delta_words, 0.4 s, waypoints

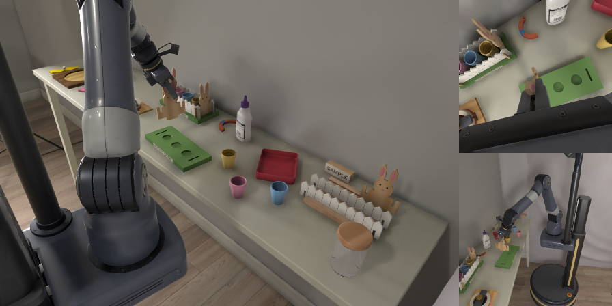R -179 477 1041, 39 89 25, 53 0 -85, 5. Base. Camera 1501, 1 56 83, 100 -2 0

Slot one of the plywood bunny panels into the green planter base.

R left 55 down 30 away 27 ccw 8 close 5 B500500500
